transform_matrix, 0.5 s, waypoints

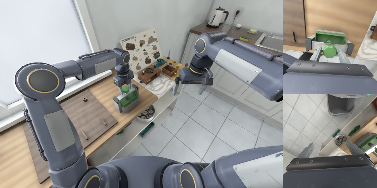R 386 -224 264, 0 0 -100, 0 100 0, 110. L 518 84 149, 0 0 -100, 72 -70 0, 55. Base. Camera 51 -2 643, 66 -2 -76, -2 -100 0
right matrix: -1.000 0.001 -0.001 0.386 0.001 1.000 0.000 -0.224 0.001 0.000 -1.000 0.264; gripper: 0.110
left matrix: 0.697 0.717 -0.001 0.518 0.717 -0.697 0.000 0.084 -0.001 -0.001 -1.000 0.149; gripper: 0.055
base: 0.000 0.000 0.000

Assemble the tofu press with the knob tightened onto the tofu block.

right matrix: -1.000 0.001 0.000 0.386 0.001 1.000 0.000 -0.224 0.000 0.000 -1.000 0.264
left matrix: -0.359 0.933 -0.003 0.519 0.933 0.359 -0.001 0.083 0.000 -0.003 -1.000 0.149
